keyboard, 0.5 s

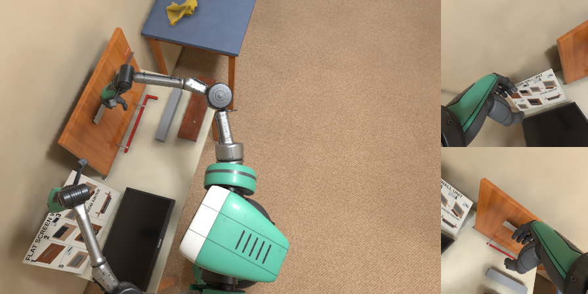R -436 1084 595, 5 99 -10, -97 7 24, 47, tips 15 16 124, 21 78 125, 4 78 125, -12 79 122, -27 81 109. L -516 1014 202, 0 100 0, 99 0 -12, 48, tips 15 -15 125, 21 -78 125, 4 -79 126, -12 -79 122, -27 -81 109. Base. Camera 2302, -2 93 36, 100 2 0

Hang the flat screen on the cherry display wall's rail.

B 52 92 -2.2
